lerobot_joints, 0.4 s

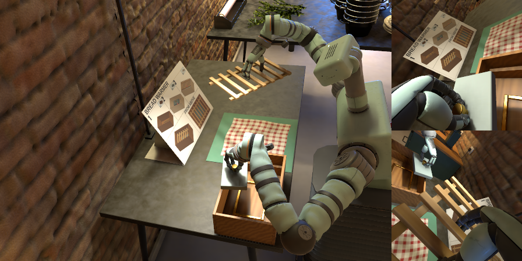R joints 105 83 -44 110 139 -98 42, 487 -183 1093, 1 -1 -100, 67 74 0, 55, tips 13 6 104, 18 73 105, 4 74 105. L joints 61 80 -17 125 115 -92 50, 491 221 954, 1 0 -100, -80 60 -1, 11, tips 13 -27 104, 18 -51 105, 3 -50 105. Torso joints 125. Base. Camera 297 1089 1868, 27 -72 -64, -96 -27 -9
{"right_j1.pos": 104.8, "right_j2.pos": 82.6, "right_j3.pos": -44.0, "right_j4.pos": 110.3, "right_j5.pos": 138.9, "right_j6.pos": -97.8, "right_j7.pos": 42.4, "right_grip.pos": 68, "right_thumb_x.pos": 12.9, "right_thumb_y.pos": 6.3, "right_thumb_z.pos": 104.4, "right_index_x.pos": 18.1, "right_index_y.pos": 73.3, "right_index_z.pos": 105.0, "right_middle_x.pos": 3.6, "right_middle_y.pos": 74.0, "right_middle_z.pos": 105.1, "left_j1.pos": 61.2, "left_j2.pos": 80.4, "left_j3.pos": -17.0, "left_j4.pos": 125.4, "left_j5.pos": 114.5, "left_j6.pos": -92.3, "left_j7.pos": 49.8, "left_grip.pos": 13, "left_thumb_x.pos": 12.6, "left_thumb_y.pos": -27.1, "left_thumb_z.pos": 104.1, "left_index_x.pos": 18.0, "left_index_y.pos": -51.4, "left_index_z.pos": 105.2, "left_middle_x.pos": 3.3, "left_middle_y.pos": -49.7, "left_middle_z.pos": 105.3, "t1.pos": 125.1, "forward.pos": 0.0, "left.pos": 0.0, "turn_left.pos": 0.0}

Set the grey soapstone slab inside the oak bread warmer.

{"right_j1.pos": 108.2, "right_j2.pos": 76.7, "right_j3.pos": -44.4, "right_j4.pos": 115.3, "right_j5.pos": 138.7, "right_j6.pos": -95.7, "right_j7.pos": 46.7, "right_grip.pos": 50, "right_thumb_x.pos": 14.0, "right_thumb_y.pos": 26.8, "right_thumb_z.pos": 102.0, "right_index_x.pos": 17.6, "right_index_y.pos": 60.2, "right_index_z.pos": 104.0, "right_middle_x.pos": 3.6, "right_middle_y.pos": 67.2, "right_middle_z.pos": 104.3, "left_j1.pos": 56.7, "left_j2.pos": 83.2, "left_j3.pos": -11.1, "left_j4.pos": 129.1, "left_j5.pos": 121.3, "left_j6.pos": -90.5, "left_j7.pos": 43.0, "left_grip.pos": 0, "left_thumb_x.pos": 14.1, "left_thumb_y.pos": -39.5, "left_thumb_z.pos": 100.2, "left_index_x.pos": 17.3, "left_index_y.pos": -42.8, "left_index_z.pos": 102.3, "left_middle_x.pos": 3.6, "left_middle_y.pos": -45.1, "left_middle_z.pos": 103.2, "t1.pos": 125.6, "forward.pos": 0.0, "left.pos": -0.1, "turn_left.pos": 0.0}
